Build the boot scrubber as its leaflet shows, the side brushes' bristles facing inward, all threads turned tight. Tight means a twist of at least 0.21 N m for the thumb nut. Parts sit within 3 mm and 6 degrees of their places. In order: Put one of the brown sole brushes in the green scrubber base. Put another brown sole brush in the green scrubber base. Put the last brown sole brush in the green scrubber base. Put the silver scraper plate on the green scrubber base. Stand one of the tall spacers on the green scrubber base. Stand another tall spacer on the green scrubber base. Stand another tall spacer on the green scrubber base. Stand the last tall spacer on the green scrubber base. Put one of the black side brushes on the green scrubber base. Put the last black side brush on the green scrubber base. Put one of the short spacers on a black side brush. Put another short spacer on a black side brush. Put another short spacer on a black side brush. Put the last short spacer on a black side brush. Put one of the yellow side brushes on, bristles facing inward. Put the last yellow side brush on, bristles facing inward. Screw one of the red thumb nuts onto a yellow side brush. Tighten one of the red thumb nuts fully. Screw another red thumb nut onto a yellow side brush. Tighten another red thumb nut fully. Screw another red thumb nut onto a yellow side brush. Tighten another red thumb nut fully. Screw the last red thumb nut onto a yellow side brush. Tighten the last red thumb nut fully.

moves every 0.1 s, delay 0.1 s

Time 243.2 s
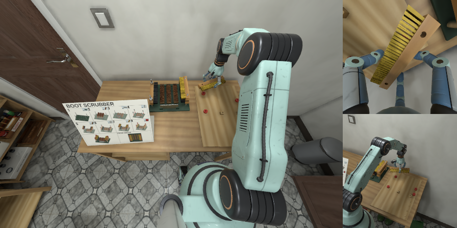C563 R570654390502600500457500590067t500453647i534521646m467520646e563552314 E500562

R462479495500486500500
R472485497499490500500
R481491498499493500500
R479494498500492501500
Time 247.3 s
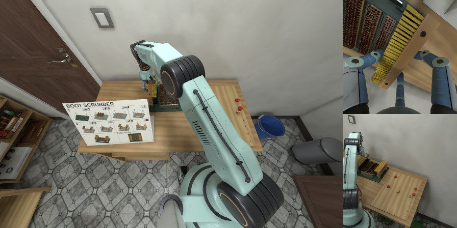C563 R466654379503600500400503496068t500453647i535520646m467520646e509565308 E500562

R500512500
R500506499
R500502500
hold
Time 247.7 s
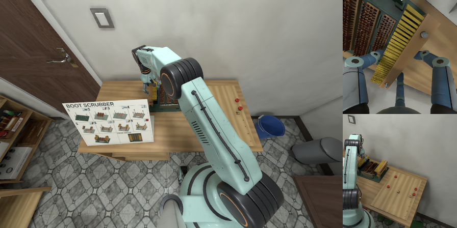C563 R466659379503600500400503496068t500453647i535520646m467520646e509567309 E500562

hold
Rt500507499i500496500m501496500
Rt500502500i500499500m500498500
Rt500499500i501501500m499500500
Rt500497500i503501500m497501500
Rt500495500i505502500m495502500
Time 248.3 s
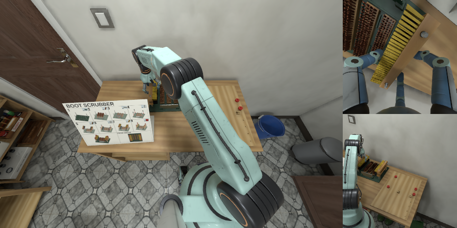C563 R466659379503600500400503496070t500451647i535521646m467521646e509567309 E500562

Rt500492500i511506500m486507500
Rt500496500i509505500m488506500
Rt500501500m492504500
Ri502501500m498501500
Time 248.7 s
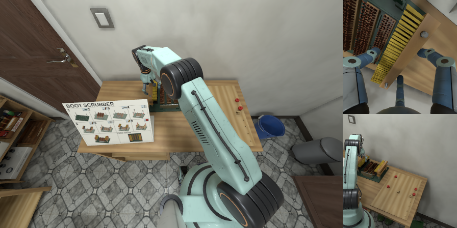C563 R466659379503600501400503496090t500445647i545526646m455527646e509567309 E500562

hold
hold
R501487500
R505474499499499500500t500506499i494497500m505496500
R520470496499498500500t500512499i489494500m510493500
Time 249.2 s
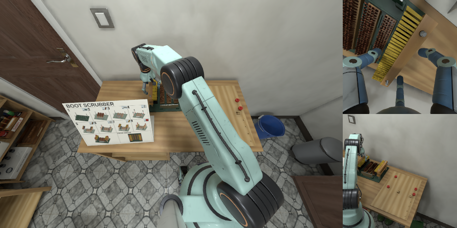C563 R467655379503600501400503496089t500447647i546526646m454527646e509566309 E500562

R536475494500497500500t500512500i489494500m510494500
R546486493500497500500t500512500i490494500m510494500
R551496492499496500500t500511500i490494500m510494500
R554501492499496500500t500510500i491494500m510494500
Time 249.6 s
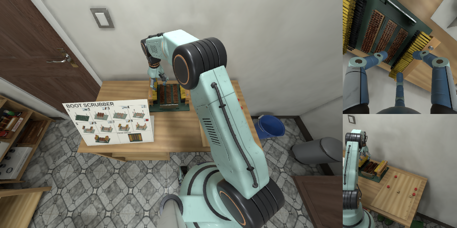C563 R483646376503600500400503491061t500463646i533519646m466519647e518551306 E500562

R554501491500496500500t500503499i496497499m505498499
R553500491500496500500t500503500i497498500m503498500
R553500491499496499500i497499499m503498499
R554501492499496499500t500506499i493496498m507496498
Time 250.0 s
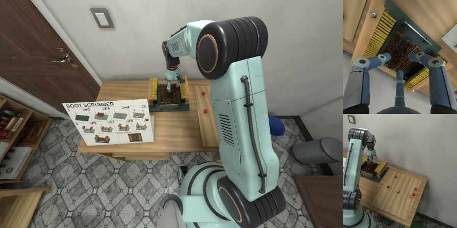C563 R507647372502600500401502485045t500469646i526515646m473515646e530540302 E500562

R552501492500496500500t500501500i499499500m502499500
R553500492500496500500t500503499i496497499m504498499
R554500491500496499500t500498501i502501502m498502502
R554502491500495499500
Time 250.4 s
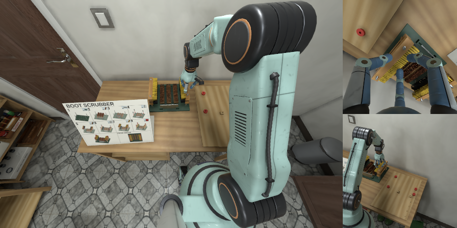C563 R530647368501600500402501478036t500473646i522513645m478513645e542534299 E500562

R553504492500495500500i503502501
R552508492499496500500
R552510492499496499500m499500500
R552513492500496499500
